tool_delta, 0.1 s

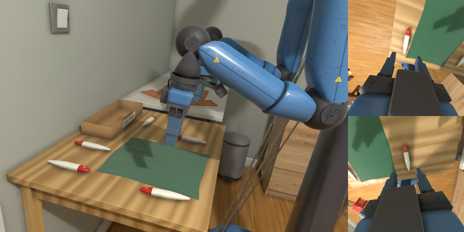R 117 259 905, -10 100 -1, 29 3 96, 54. L 26 259 546, -8 100 1, 18 1 98, 54. Base. Camera 1220, 4 36 93, 99 -11 0

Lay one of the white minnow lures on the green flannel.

R498501520 L498500520500500500500 B500500500
